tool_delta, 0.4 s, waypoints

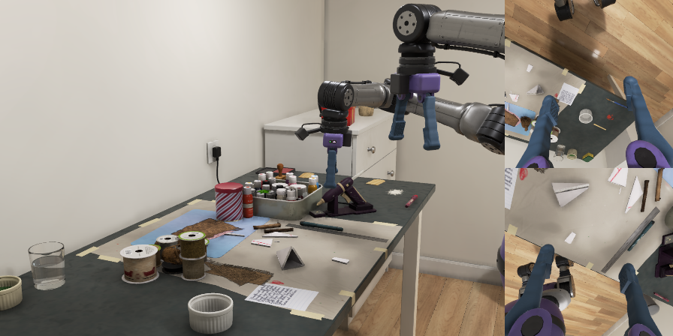R 197 332 1379, -3 99 11, 18 -10 98, 100. L 299 176 1021, 0 100 0, 31 0 -95, 100. Camera 550, 0 22 98, 100 2 0

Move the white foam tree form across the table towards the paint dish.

R497504499498498503500 L500500500
